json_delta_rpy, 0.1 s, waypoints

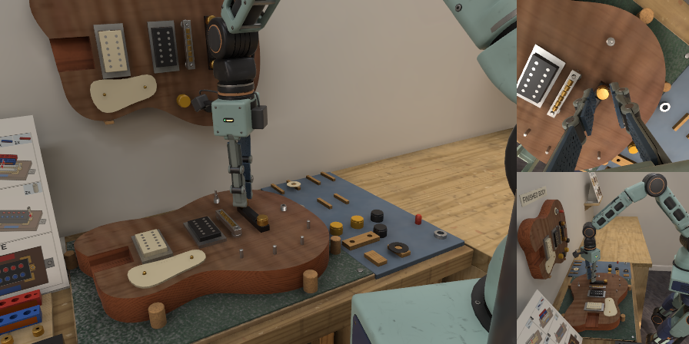R 510 230 96, 1 0 -100, 92 -39 0, 26. Base. Camera -209 281 412, 93 -11 -36, -13 -99 -5

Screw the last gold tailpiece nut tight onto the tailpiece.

{"arm": {"position": {"x": 0.1, "y": 0.7, "z": -0.4}, "rotation": {"roll": 0.0, "pitch": 0.0, "yaw": 25.9}, "grip": 0.18}, "base": {"forward": 0.7, "left": 0.3, "turn_left": 0.0}}
